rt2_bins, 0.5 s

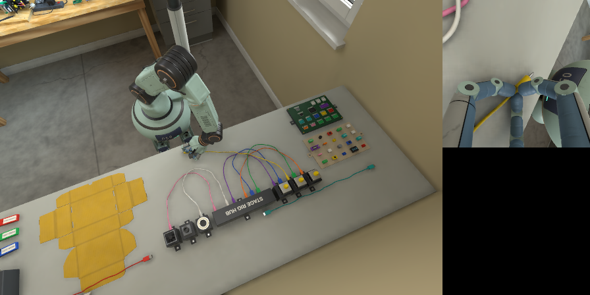R 224 69 6, -21 -56 -80, -95 -6 29, 6, tips 0 -10 132, 11 6 132, -8 6 133. Base. Camera 742 89 1019, -42 13 -90, 38 92 -4

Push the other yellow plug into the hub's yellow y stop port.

0 138 134 146 128 127 137 255 128 129 127 125 126 125 133 126 125 128 128 128
